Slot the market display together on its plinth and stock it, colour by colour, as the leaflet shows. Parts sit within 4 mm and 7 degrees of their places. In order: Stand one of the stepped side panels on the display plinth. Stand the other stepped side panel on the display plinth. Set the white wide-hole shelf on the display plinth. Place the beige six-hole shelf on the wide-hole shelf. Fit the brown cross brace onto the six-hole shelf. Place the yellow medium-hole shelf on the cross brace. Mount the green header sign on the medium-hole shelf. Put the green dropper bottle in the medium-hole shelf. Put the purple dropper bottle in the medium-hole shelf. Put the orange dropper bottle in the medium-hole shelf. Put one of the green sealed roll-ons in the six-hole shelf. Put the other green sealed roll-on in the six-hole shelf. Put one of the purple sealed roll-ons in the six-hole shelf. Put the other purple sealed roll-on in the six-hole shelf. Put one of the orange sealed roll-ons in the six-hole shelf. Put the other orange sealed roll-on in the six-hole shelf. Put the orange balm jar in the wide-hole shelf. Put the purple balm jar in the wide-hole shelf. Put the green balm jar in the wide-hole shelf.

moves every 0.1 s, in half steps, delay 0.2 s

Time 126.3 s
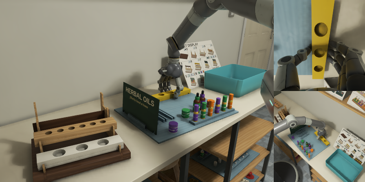C520 R547610545498600503445496583058t500459676i530539678m500539678r470539678e577487466

hold
Rt500505500i500495500m500495500
Rt500505500i500495500m500495500r500495500
Rt500505500i500495500m500495500r500495500
Rt500505500i500495500m500495500r500495500
Rt500505499i500498500m500498500r500498500
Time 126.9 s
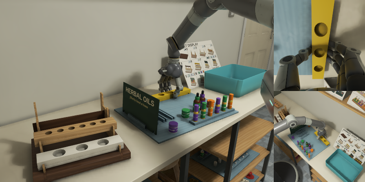C520 R547610546498600503445496583047t500464676i530534678m500534678r470534678e577487466

Rt500516495i500493498m500493498r500493498
Rt500526490i500487496m500487496r500488496
Rt500529489i500485495m500485495r500485495
R500490500t500529490i500484496m500484496r500484496
R500476500
R498452498
R495430494500502500500
R491414487
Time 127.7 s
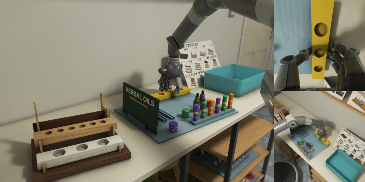C520 R547608546498600503445496583042t500467675i530532678m500532678r470532678e577485465

R485404477
R476406464498502500500
R467414453498504500500
R458424444
R451436435498502498500
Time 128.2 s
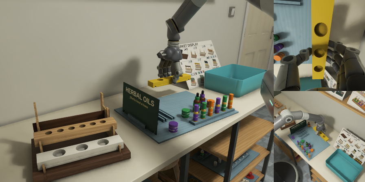C520 R544585541497600504446495584042t500467675i530532678m500532678r470532678e577468458

R446448427
R443460424500502498500
R441470420500502500500
R439478418498502500500
R439482418
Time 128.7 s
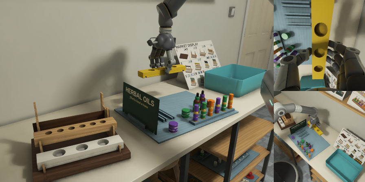C520 R530569522498600504448496585042t500467675i530532678m500532678r470532678e572451443

R439484418498502500500
R439486416
R441486416
R441486418498502498500e484482462
R439484418e484484464
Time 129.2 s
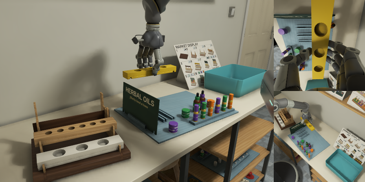C520 R515564502498600503450496586042t500467675i530532678m500532678r470532678e566443430

R439484418500502500500
R439484416
R439486416
R439486418498502500500
R439484418
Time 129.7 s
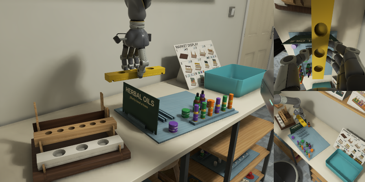C520 R497560476498600503451496587042t500467675i530532678m500532678r470532678e561438419

R441484418
R439486416500502500500
R439486418
R439486418
R439488418
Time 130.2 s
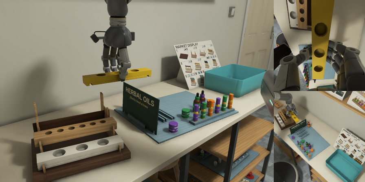C520 R482557455498600503452497588042t500467675i530532678m500532678r470532678e555437408

R435494421500502500500
R431502423
R428516433500502502500
R426530448500504502500
R430548471
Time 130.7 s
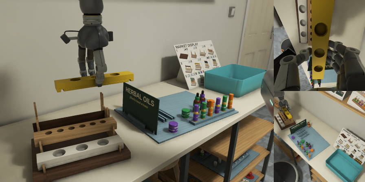C520 R462555431499600503454497589042t500467675i530532678m500532678r470532678e546441399

R439566497498502500500
R456568517
R473556527500502502500
R486538524
R495520513
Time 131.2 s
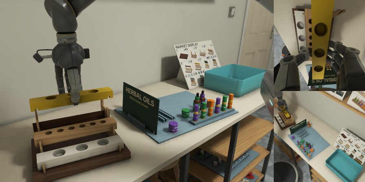C520 R446567424500600503456498590042t500467675i530532678m500532678r470532678e531457399

R499508506
hold
hold
hold
hold
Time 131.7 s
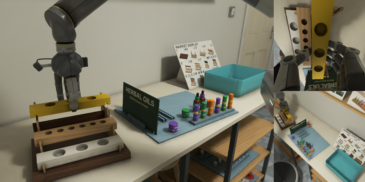C520 R443575428499600503457497590042t500467675i530532678m500532678r470532678e528462401

R502500500502500502500
R502504500
R500506500
R500508500
R500510500
R500510500
